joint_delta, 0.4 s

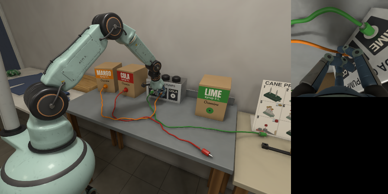R joints 16 39 88 16 26 -28, 613 -159 62, 35 -1 -94, 94 0 35, 16, tips 0 28 103, 6 -2 144, -13 6 149. Torso joints 286. Base. Camera -275 -561 532, 78 45 -44, 49 -87 -2

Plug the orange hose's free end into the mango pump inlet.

R500499501500501500496t500500499i496507499m507500499 B500500500
